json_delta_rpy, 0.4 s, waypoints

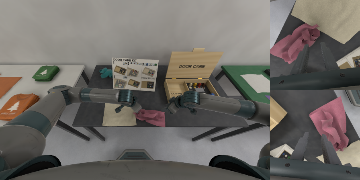R 464 -221 124, 29 23 -93, -69 72 -3, 36. L 467 -13 123, 26 -23 -94, 72 69 3, 33. Base. Head 0 52. Camera 131 -2 770, 61 0 -79, 0 -100 0

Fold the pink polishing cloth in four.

{"right": {"position": {"x": -2.1, "y": 2.8, "z": -6.8}, "rotation": {"roll": -8.9, "pitch": 7.8, "yaw": 23.9}, "grip": 0.26}, "left": {"position": {"x": 1.2, "y": -10.2, "z": -5.4}, "rotation": {"roll": 8.7, "pitch": 7.2, "yaw": -23.0}}}
